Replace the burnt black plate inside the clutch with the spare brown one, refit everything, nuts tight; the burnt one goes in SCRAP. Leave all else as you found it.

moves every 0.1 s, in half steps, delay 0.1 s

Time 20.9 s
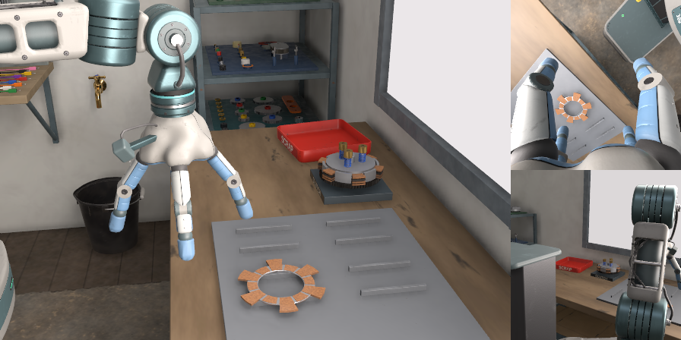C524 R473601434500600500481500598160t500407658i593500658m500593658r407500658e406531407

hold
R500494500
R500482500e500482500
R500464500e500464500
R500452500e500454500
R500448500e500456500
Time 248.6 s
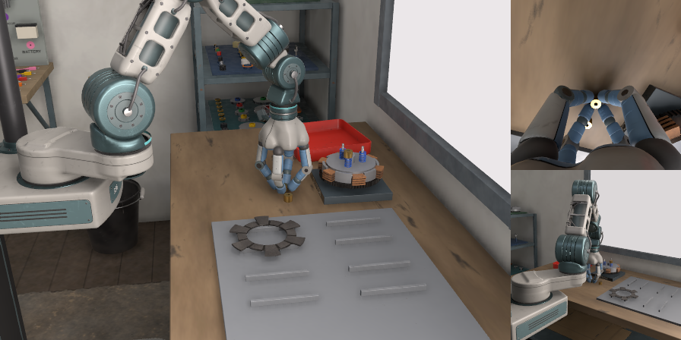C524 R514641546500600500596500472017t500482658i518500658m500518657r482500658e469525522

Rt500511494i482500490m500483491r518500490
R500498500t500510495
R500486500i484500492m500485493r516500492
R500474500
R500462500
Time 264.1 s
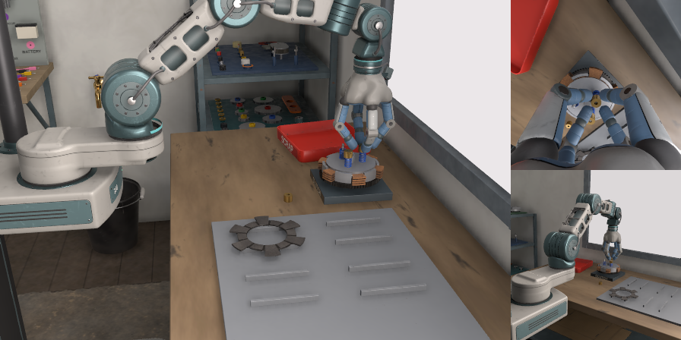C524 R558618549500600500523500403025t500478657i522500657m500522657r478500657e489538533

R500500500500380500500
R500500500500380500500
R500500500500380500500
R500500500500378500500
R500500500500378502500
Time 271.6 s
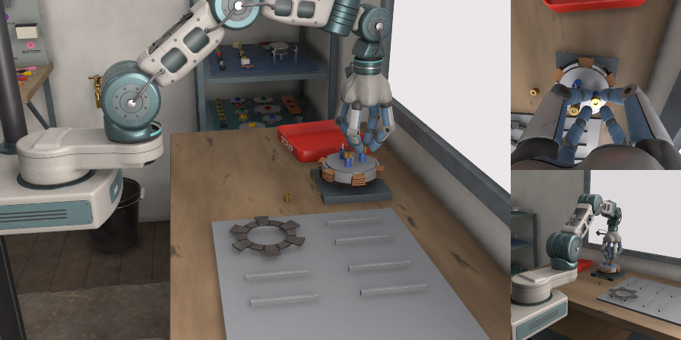C524 R558618549500600500590500456026t500477658i523500657m500523657r477500657e489539532

R500500500500380500500
R500500500500378500500
R500500502500378500500
R500500500500380500500
R500500498500380500500
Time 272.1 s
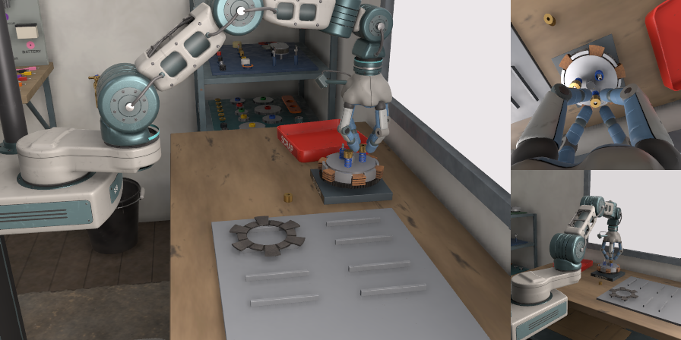C524 R558618549500600500579500562026t500477658i523500657m500523657r477500657e490541528

R500500500500380500500
R500500502500380500500
R500500500500380500500
R498500500500378498500
R500500500500378498500
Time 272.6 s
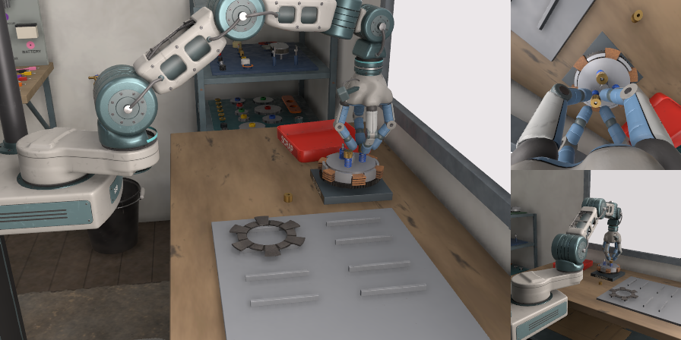C524 R558618549500600500480499598026t500477658i523500657m500523657r477500657e490543527

R500502500500380500500
R500504500500380500500e504516491
R500504500500380500500
R500504498500388500500
R500504500500428500500
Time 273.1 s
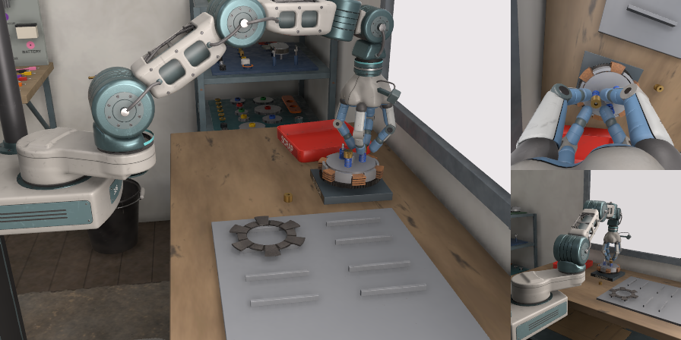C524 R558619548500600500403500526026t500477658i523500657m500523657r477500657e490546525

hold
R500498500500496498500
hold
hold
R500500498500504500500t500505500i495500500m500496500r505500500
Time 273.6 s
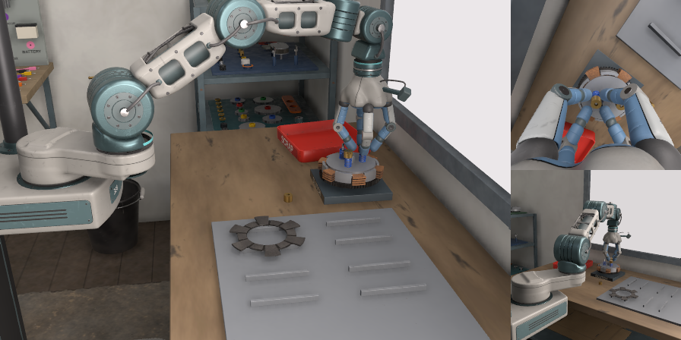C524 R558619549500600500400500504026t500477658i523500657m500523657r477500657e490546525

R500500498500508500500
R500498500500508500500t500505500i495500500m500496500r505500500
R500498500500508500500t500505500i495500500m500495500r505500500
R500500500500510500500t500501500i495500500r505500500
R500500500500520500500t500502499i498500499m500499500r502500499
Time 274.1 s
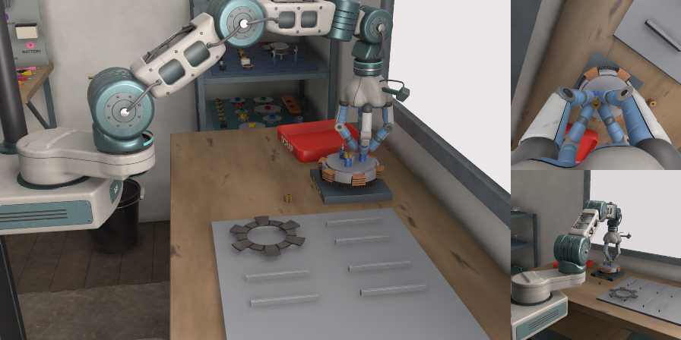C524 R558619548500600500401500511016t500483658i518500658m500518658r482500658e490546525

R500502500500556500500t500506496i492500495m500493496r508500495
R500502500500596500500t500511494i485500491m500486492r515500491
R500500500500614500500t500512494i481500490m500482490r519500490
R500498500500618500500i482500490r518500490
R500498500500620500500
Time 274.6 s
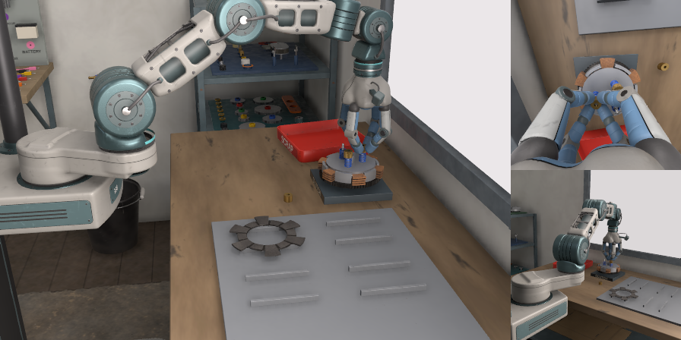C524 R558619548500600500432500573013t500484657i516500657m500517657r484500657e490545526

R500498500500620500500
R500498500500620500500
R500498500500620500500
R500498500500620500500e498496502
R500498500500618500500
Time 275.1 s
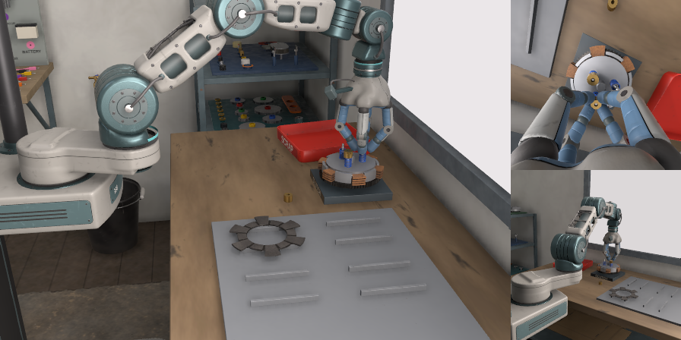C524 R558619548500600500535500594013t500484657i516500657m500517657r484500657e490542528

R500498500500618500500
R500498500500620500500
R502498500500620500500
R502498500500620500500
R500498500500620500500
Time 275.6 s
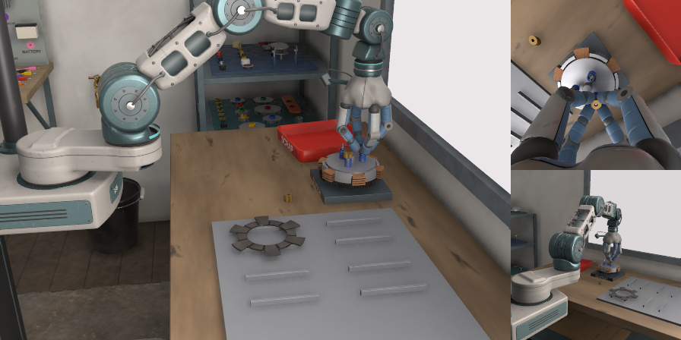C524 R558619549499600500599501512013t500484657i516500657m500517657r484500657e490541530

R500500500500618498500
R500500500500618498500
R500498500500620500500
R502498498500620500500
R500500498500618500500e498498502
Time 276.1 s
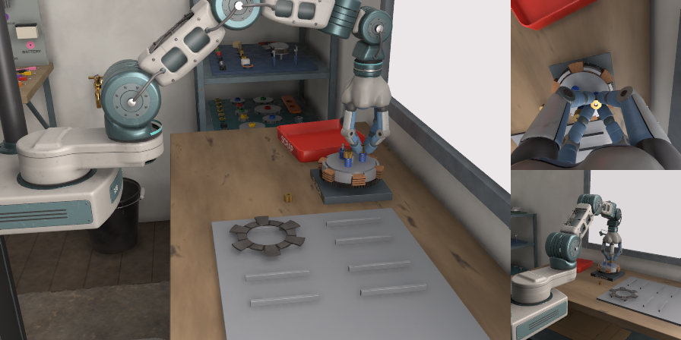C524 R558619549500600500555500417013t500484657i516500657m500517657r484500657e489539532

R500500498500618500500
R500498498500620500500
R500498500500620500500
R500500500500620500500
R500500500500620500500
